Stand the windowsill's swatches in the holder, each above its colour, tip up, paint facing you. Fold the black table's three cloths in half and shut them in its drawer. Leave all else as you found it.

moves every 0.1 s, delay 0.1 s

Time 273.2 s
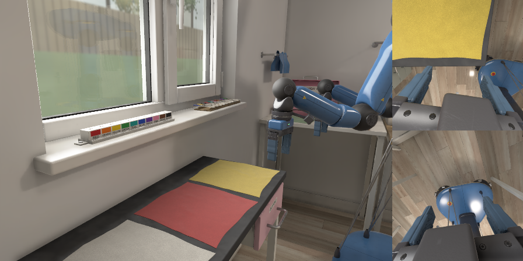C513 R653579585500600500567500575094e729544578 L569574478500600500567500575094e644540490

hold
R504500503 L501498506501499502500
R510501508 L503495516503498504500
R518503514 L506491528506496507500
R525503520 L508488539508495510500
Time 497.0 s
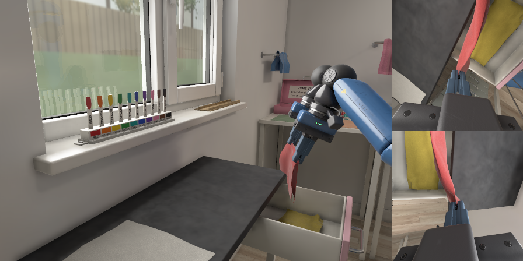C513 R574560470467594508409466523002e660542441 L564560428466594508591535477002e603541355

R487500509499502498500 L484500509499502498500
R485500510500503498500 L482499511500502499500
R484499511500503498500 L480500512500503498500
R483499511499503498500 L478500513499503498500
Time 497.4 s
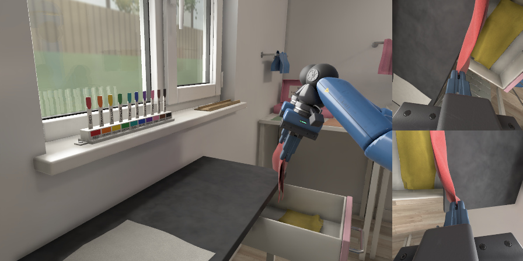C513 R568560475471595508409469527002e651541445 L556560432470595508591531473002e600540362

R481500512499503498500 L476499515499503498500
R480500514499503497500 L475499516499503497500
R480499515499504497500 L474499517499504497500
R479499515499504497500 L473499517499504497500
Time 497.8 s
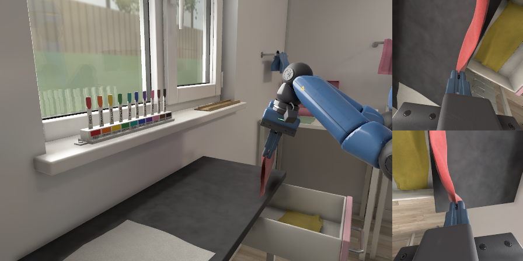C513 R559560481475597508409474532002e640539449 L544560439474596508591527468002e593538371

R479499515499504497500 L473499516499504497500
R479499515499504497500 L474500516499504497500
R479500514499503497500 L474500516499504497500
R479500514499503497500 L473499516499504497500
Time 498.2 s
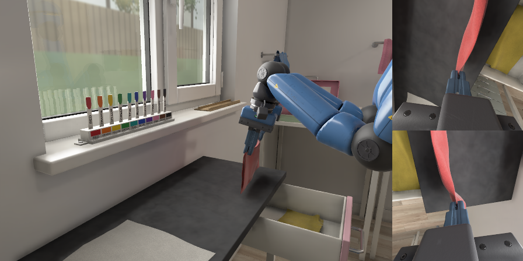C513 R550560487481598507410479537002e628535455 L532560447480598507590521462002e584533380

R479499514499504498500 L473499516499503497500
R480499514499504498500 L475499516499503498500
R482499513499504498500 L477499514500503498500
R483499512499503498500 L479499513500503498500
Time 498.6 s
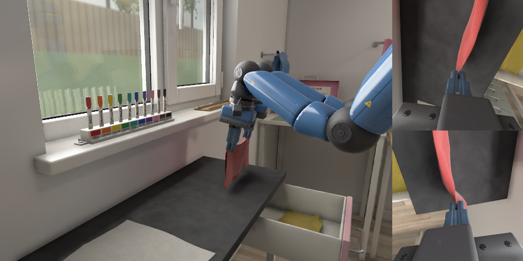C513 R541560494485599506411483543002e618530460 L521560453484599506589517457002e575527388

R485499510499502498500 L481499512499503498500
R486499509500502498500 L483499510499503498500
R488499508500503498500 L484499509500503498500
R489499507 L486499508500502498500
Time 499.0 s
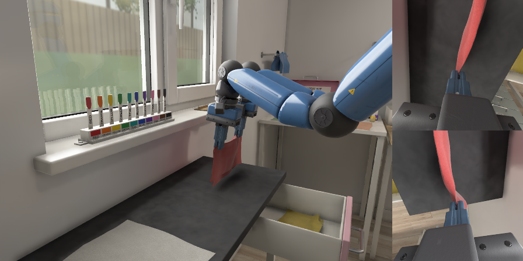C513 R534560498488599506412487546002e611525463 L513560458488599506587513453002e568520394

R491499506499502499500 L489499507
R493499505 L491499506500501499500
R494500504500501499500 L493500505
R495500503500501499500 L494499504499501500500
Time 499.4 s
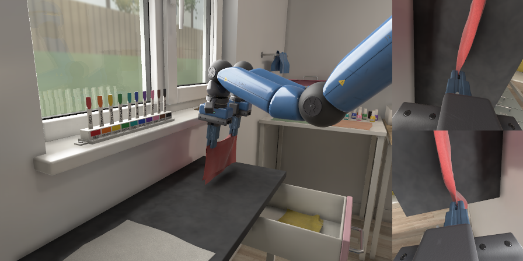C513 R531560500490599505413489548002e607522465 L508560461490599506587511452002e564516397

R496499502 L495499503499501500500
R498499502
hold
L500500499
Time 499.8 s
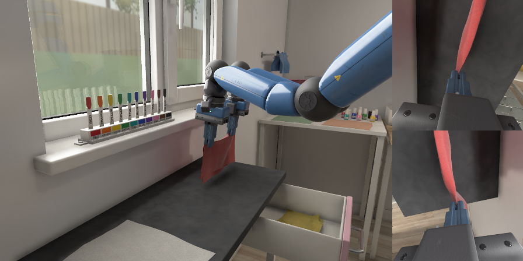C513 R529560501490599505413489549002e606521466 L507559462490599505587511451002e563514398

hold
hold
hold
hold
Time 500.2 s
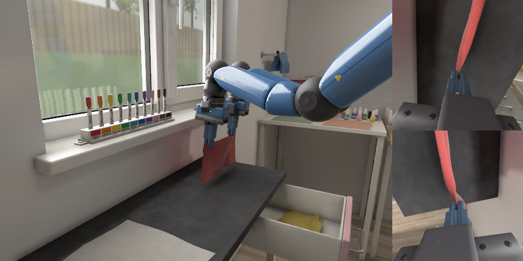C513 R530560501490599505413489549002e606521466 L507560462490599505587511451002e563514398

hold
hold
hold
hold
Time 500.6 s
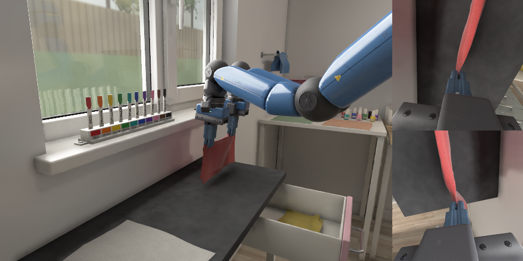C513 R530560501490599505413489549002e606521466 L507560462490599505587511451002e563514398

L500500500500501499500
R501502499 L501502500500501500500
R502507498500501500500 L502507499501500501500
R503511498500501501500 L504511498501500501500
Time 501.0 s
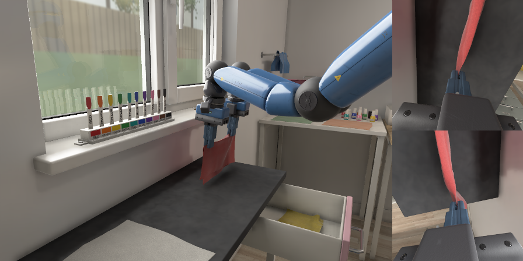C513 R530561501490599506414489549002e607521465 L507561462490599506586512451002e564515398

R505512497 L505512497501501501500
R506511497501500501500 L506511497501501501500
R508510495501500502500 L508511496501500501500
R510509494 L510510495501500502500
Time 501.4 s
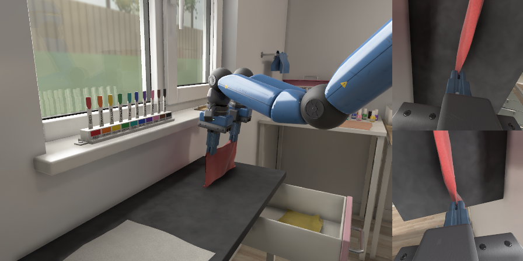C513 R532566499488599506414487549002e611525463 L510566460489599507586514450002e567519395

R512509493501501501500 L512509493
R513508492 L513507492500500501500
R513507492501500501500 L514507492501500501500
R513508493 L514508492
